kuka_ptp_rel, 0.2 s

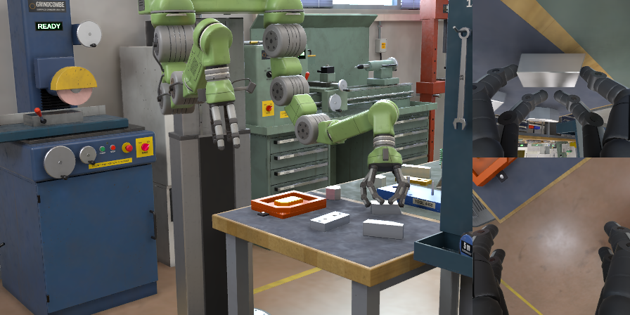R joints 9 0 93 30 109 165 118, 541 -250 232, 9 6 -99, 94 -34 7, 126, tips 18 -74 147, 18 74 147, -18 74 147, -18 -74 147. L joints 7 8 26 76 165 108 15, 624 185 35, 39 -28 -88, 59 81 1, 73, tips 18 42 147, 18 -47 147, -18 -12 147, -18 12 147. Torso joints 733. Base. Camera 1880 -886 476, -88 44 -19, 45 89 -3

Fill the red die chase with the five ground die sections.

R: PTP_REL {A1 0.01, A2 -0.04, A3 0.05, A4 0.00, A5 -0.01, A6 0.01, A7 -0.02}
L: PTP_REL {A1 -0.03, A2 -0.03, A3 0.06, A4 0.03, A5 -0.04, A6 0.05, A7 0.02}
L: GRIP(72.9)
L: SET_middle({middle_x 0.0, middle_y 2.9, middle_z 0.0})
L: SET_ring({ring_x 0.0, ring_y -2.9, ring_z 0.1})
